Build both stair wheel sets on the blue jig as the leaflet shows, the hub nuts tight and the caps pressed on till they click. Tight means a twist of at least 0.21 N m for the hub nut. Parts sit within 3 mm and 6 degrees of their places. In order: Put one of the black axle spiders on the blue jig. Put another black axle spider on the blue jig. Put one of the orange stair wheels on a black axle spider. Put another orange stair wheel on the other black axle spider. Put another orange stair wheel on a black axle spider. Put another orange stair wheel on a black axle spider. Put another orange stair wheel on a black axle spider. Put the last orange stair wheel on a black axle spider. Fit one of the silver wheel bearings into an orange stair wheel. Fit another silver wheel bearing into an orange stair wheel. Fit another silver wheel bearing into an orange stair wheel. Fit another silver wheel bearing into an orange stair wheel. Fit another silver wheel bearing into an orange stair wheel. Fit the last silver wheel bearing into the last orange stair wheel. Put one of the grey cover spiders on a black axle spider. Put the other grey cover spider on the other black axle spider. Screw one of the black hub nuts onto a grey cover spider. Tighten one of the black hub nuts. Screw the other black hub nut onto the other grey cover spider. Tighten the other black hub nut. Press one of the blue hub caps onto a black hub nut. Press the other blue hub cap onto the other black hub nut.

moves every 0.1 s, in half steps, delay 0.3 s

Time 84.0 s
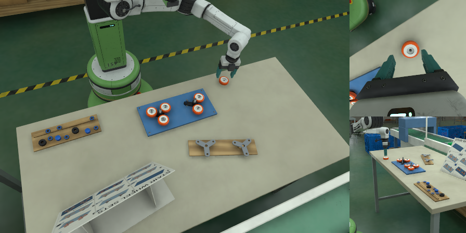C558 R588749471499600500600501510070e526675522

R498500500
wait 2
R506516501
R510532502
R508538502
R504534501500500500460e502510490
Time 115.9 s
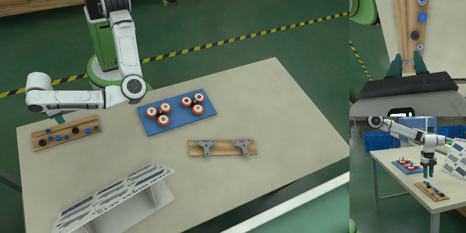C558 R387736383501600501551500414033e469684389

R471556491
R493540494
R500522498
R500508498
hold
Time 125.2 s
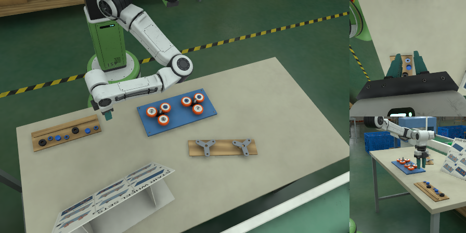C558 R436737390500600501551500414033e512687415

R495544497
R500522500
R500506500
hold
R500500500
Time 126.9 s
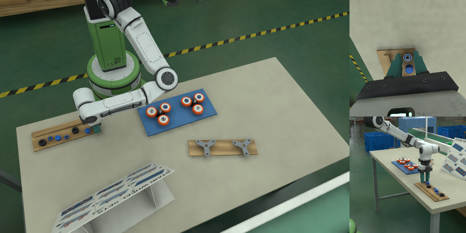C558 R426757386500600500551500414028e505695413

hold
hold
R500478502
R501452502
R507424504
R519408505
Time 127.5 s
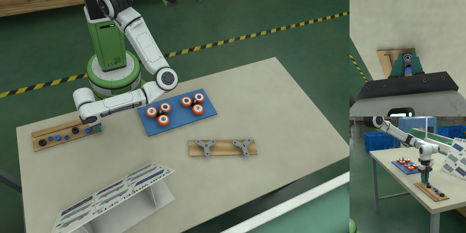C558 R426756386500600500551500414021e505695413

R538404513e539450501
R559412521e557428512
R582432528e577422538
R597452532e586440569
R604476536e584468595
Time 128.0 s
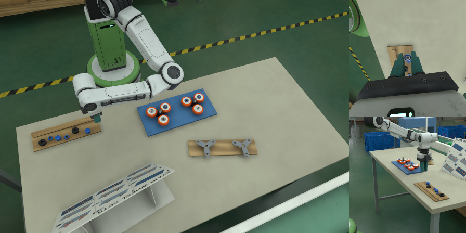C558 R436731390500600500551500414021e513683413

R608490537e577480612
R608498537e569484620
R608500537e560478624
R608504537
R608510537
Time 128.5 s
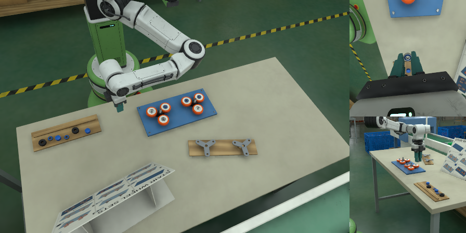C558 R461727399500600500551500414021e534673438

R600522535
R589534532
R559544521
R527544509
R506532501
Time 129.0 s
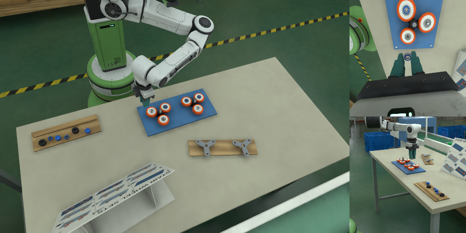C558 R488731408500600500551500414021e541670471

R502516500
R500506500
hold
hold
R500500500
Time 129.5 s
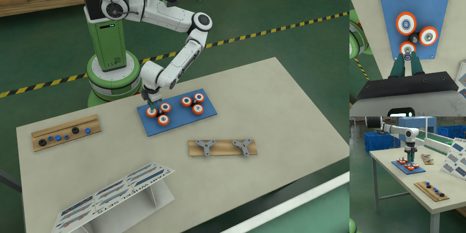C558 R491739410500600500551500414021e541673475

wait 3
R500512502
R500524502
R500530500
R500530500
R500526500
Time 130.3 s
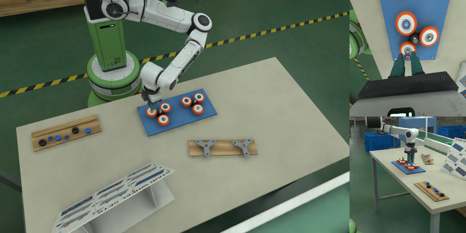C558 R491741410500600500551500414021e540675476

R500522500
R498522500
R500522500
R500514500
hold
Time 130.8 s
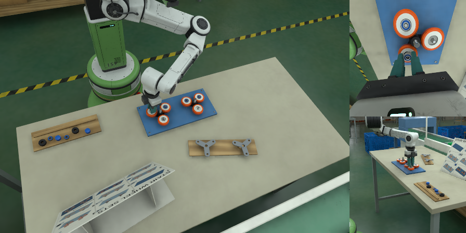C558 R491748410500600500551500414021e539679476

hold
R500502500500500500515
R500502500500500500508
hold
hold
hold
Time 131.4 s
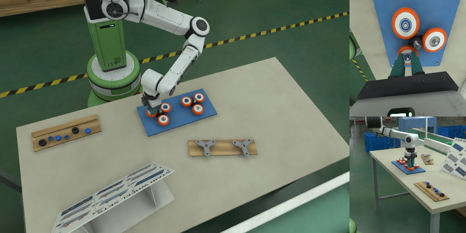C558 R491750410500600500551500414025e539679476

hold
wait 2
R500492500
R500472500
R488448497500500500504e510472486
R469434490e509472465
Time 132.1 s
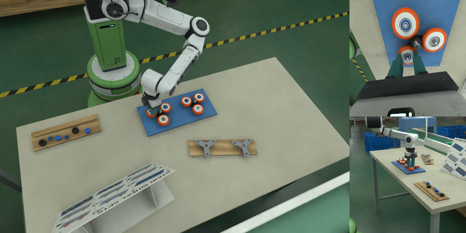C558 R491750410500600500551500414029e539679476

R445438480e501486436
R421458470500498500500e490504407
R406478464e478514388
R398488464500498500500e468522381
R398494464500496500500e458524380
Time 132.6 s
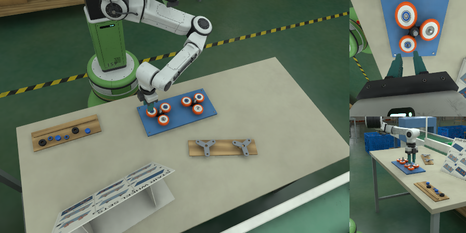C558 R483736406500600500551500414033e540675464

R398500462
R398500462500498500500
R398500462500498502500
R398498462500498502500
R398500462500496500500
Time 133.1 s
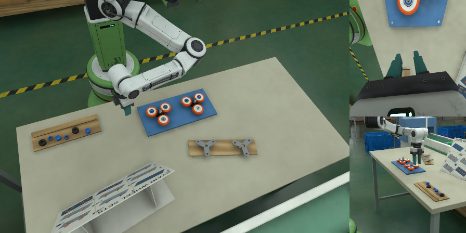C558 R457734396500600500553500415033e528681432

R398500462e414506413
R398500462e412502421
R398500462498498501500e411500428
R398502462498496501500
R402508463
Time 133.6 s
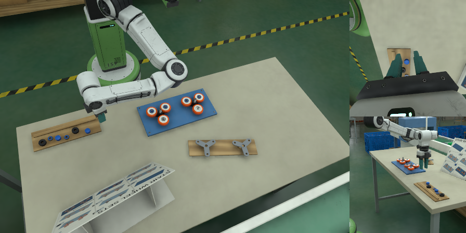C558 R428734385500600501555500417033e506684408

R401520465500498500500
R411538468500498500500
R428556474e432518483
R453562482e456520495
R478556490498498501500e480522505
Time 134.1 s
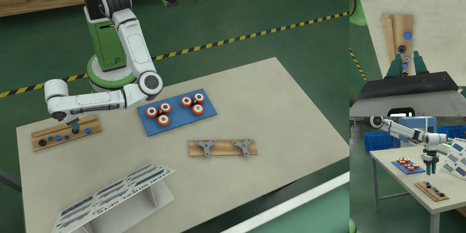C558 R404737376501600500557500418033e482686394

R495540497e496518507
R502522499
hold
R500500500
hold
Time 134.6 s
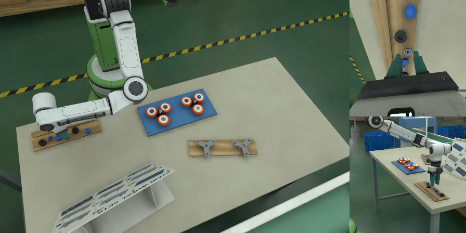C558 R395751373500600500558500419033e475691394

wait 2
R500510502
R500522502
R500526502
R500524500500500500467
R500516500
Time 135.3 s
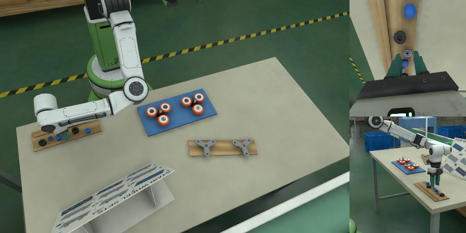C558 R395753373500600500558500419033e475692395

R500508500
hold
hold
hold
hold
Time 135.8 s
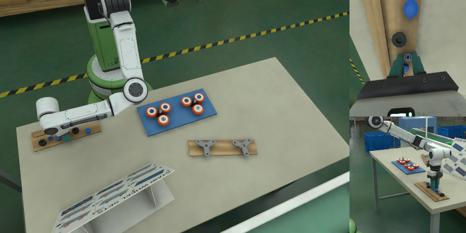C558 R395757373500600500558500419021e475694396

R500478500
R502454500
R508426502500494500500
R517410504502490500500e520460486
R537406509502486500500
R559412512500484498500
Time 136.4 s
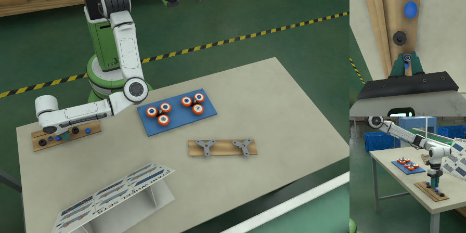C558 R396751373500600499559500419021e476691394

R580430518500484498500e573458512
R594450521500484498500e591452523
R603474524502482500500e599470541
R608488523502482500500
R612496523502482499500
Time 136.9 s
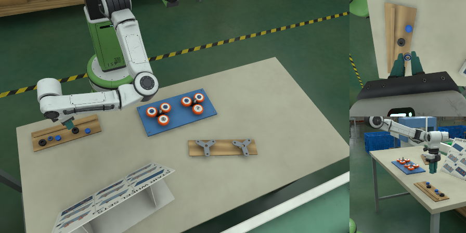C558 R410729376500600499569499428021e492679396

R611498525500482498500
R609500525500480500500e586500585
R610500523500480500500e583496591
R610500523500480498500e577494595
R609500525500480498500e565494596
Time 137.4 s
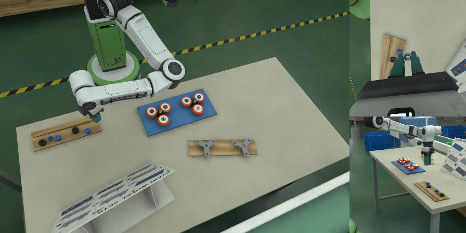C558 R438727383500600500580500440021e517679415

R609500525500480500500e559492603
R609500525502482500500
R610500523502482500500
R610500523500482498500
R609504525500484498500
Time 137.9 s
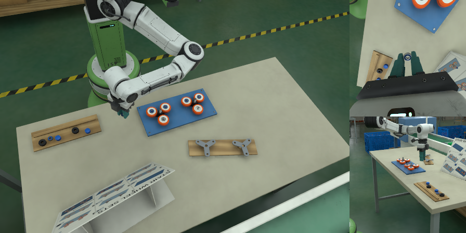C558 R467727390500600499590500456021e534678442

R607510524500484500500e518492593
R599524523500486500500e512494585
R588534520500488498500
R557542512500492498500
R526544504500496500500
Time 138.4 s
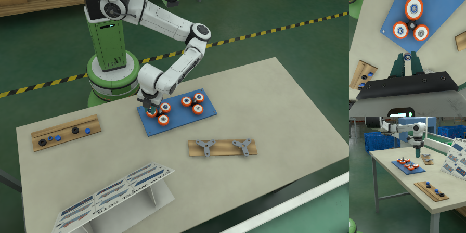C558 R496728396499600500595501470021e540676468

R506532501500498500500
R500516500
R498506500
hold
R500500500
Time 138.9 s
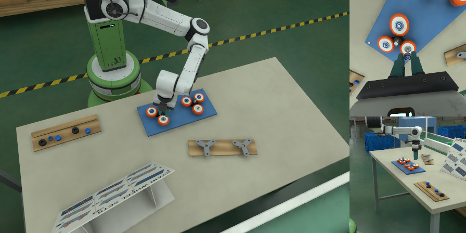C558 R506738399500600500597500475021e539680474

hold
hold
R500512500
R500524500
R500532502
R500530502498500500500
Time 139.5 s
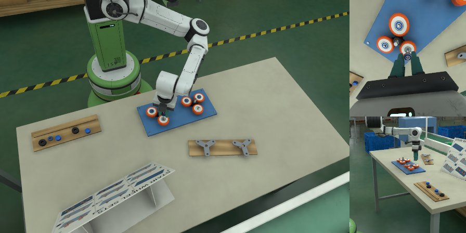C558 R506740399500600500597500475021e538681474

R500526500
R500522500
R500522500
R500522500
R500514500
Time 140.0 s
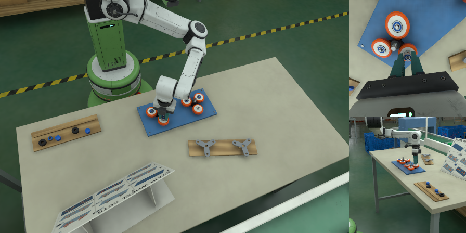C558 R506747399500600500597500475021e537684475

hold
hold
R500502500500500500515
R500502500500500500508
hold
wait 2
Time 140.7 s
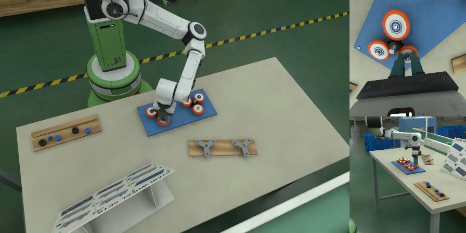C558 R506750399500600500597500475021e536686475

hold
R500490500
R500470500
R486448497500502500504e512472486
R465434493500508500500e514466470
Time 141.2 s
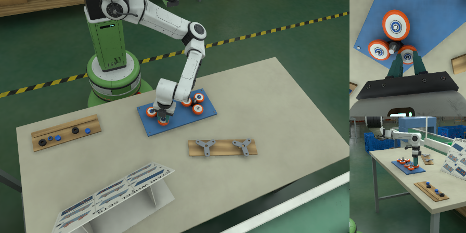C558 R506750399500600500597500475029e536686475

R437438487500512500500
R412458482500514500500
R396478478500516500500
R392490477500518500500
R390496479500520500500e473506401
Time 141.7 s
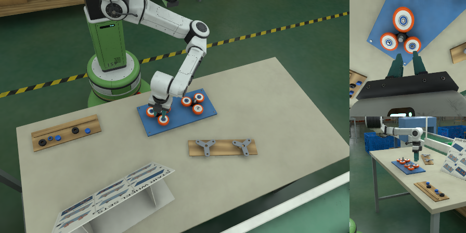C558 R497736396500600500595500469032e538680466

R390498479500522500500
R390498477500522500500
R390500477500522502500
R390500477500522502500
R390500479500522500500
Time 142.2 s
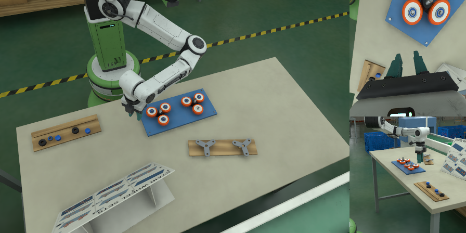C558 R465734390501600500587499451033e531683439

R390500479500522500500e425500403
R390500477500524500500
R390498477500524502500
R390500477500522502500
R390500477500522500500
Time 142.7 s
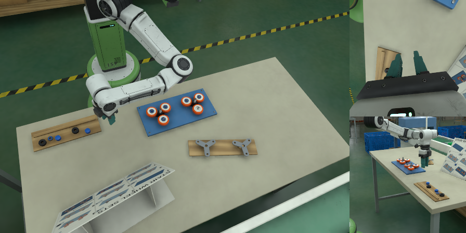C558 R439734384501600500577500436033e512684413

R390498477500522500500e403488435
R390500479500522502500e403486443
R390502477498520501500e401486451
R392508477498520501500
R394518478500518502500
